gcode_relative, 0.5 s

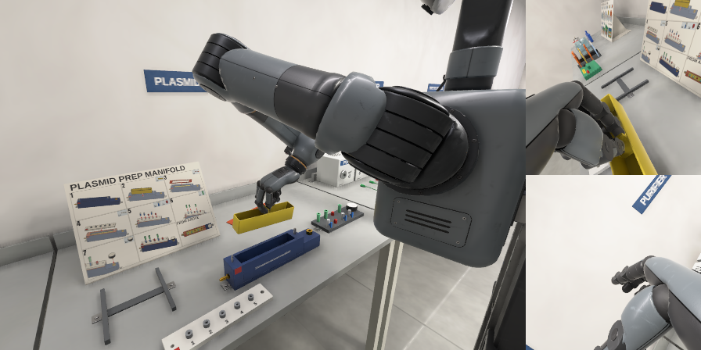R 345 -491 496, 87 49 6, 48 -87 6, 96, tips 17 -13 122, 29 106 124, 6 107 125, -18 107 121. L 442 89 189, 20 8 -98, -19 -97 -11, 0, tips 17 -40 123, 24 -55 125, 6 -55 124, -13 -42 57. Base. Camera -14 536 491, 69 -66 -30, -70 -72 -2

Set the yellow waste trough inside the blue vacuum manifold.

T2 G91 G1 X-17.0 Y16.6 Z-36.5 A0.3 B-0.5 C-0.5 S0.0
